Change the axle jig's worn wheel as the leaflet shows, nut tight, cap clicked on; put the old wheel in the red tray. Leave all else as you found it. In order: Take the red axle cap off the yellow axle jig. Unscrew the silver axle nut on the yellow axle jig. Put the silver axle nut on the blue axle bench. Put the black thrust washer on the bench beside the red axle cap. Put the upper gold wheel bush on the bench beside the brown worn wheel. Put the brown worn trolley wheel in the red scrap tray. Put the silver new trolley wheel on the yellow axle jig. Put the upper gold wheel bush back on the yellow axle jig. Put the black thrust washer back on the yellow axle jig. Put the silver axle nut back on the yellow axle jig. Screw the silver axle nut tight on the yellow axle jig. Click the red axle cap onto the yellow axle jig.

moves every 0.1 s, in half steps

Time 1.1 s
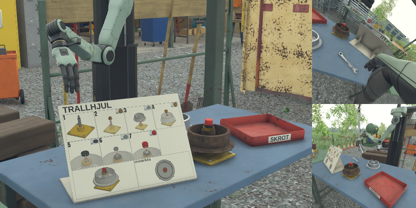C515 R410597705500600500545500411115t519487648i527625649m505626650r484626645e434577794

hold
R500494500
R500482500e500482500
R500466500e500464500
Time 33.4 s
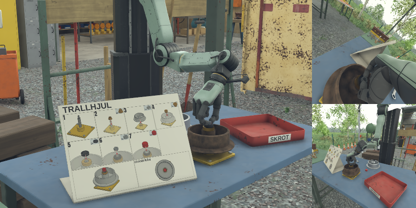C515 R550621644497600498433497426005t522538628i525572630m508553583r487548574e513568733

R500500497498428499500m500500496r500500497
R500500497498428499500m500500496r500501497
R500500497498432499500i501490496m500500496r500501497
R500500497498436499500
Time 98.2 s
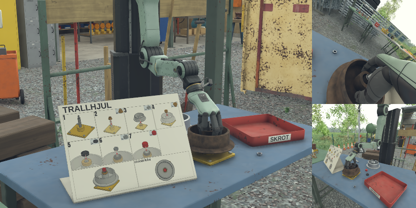C515 R551630644500600500547500412060t519516649i531595650m508595650r487548579e496572746

R501500498t500505500i500495500m500495500
R501500498t500504500i500494500m500495500
Rt500504500i500494500m500495500
Rt500504500i500494500m500495500
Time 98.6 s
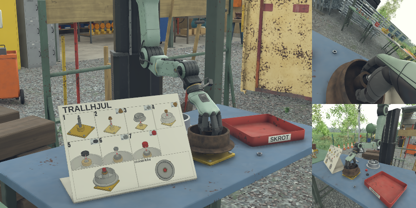C515 R551630643500600500547500412048t519521649i531588650m508588650r487548579e496572746

Rt500499500i500497500m500495500
Rt500505499i499496499m500498499
Rt502521495i499489497m500492497r500500498
Rt503536490i498483495m500486495r500500496
Rt504540488i498480495m500483494
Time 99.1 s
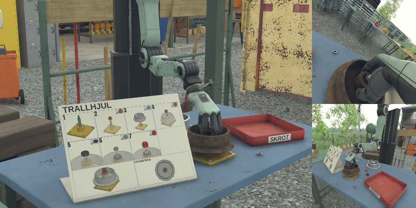C515 R551631644500600500547500412042t519524648i531586650m508586649r487549576e496572746

Rt504540488i497479495m499481494r500500497
Rr500500497
R500496500t504540487i497478494r500500497
R500484500r500501497
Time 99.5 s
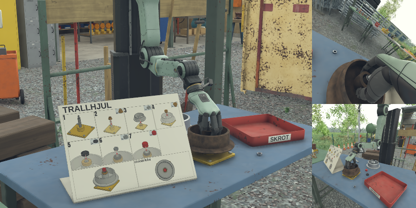C515 R551630644500600500547501412042t519525649i531585650m507585650r487549573e496572746

R500466500r500501497
R501446498
R500432500r500501497
R500422500
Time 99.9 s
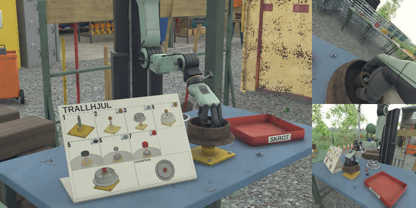C515 R551621644500600500547500412042t519525649i531585650m507585650r487550569e496572746

R500426500
R501432498r500502499
R500438500
R500436500
